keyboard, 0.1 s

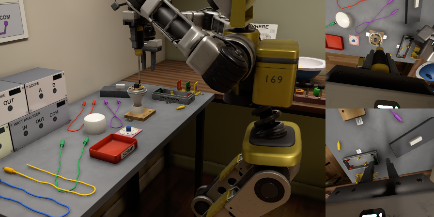R -66 351 1401, 0 100 0, -89 0 45, 34. L -95 219 1229, -1 100 1, 51 0 86, 31. Base. Camera 496, 0 36 93, 100 1 0

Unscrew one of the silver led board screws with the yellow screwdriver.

L> r1 e12 x31
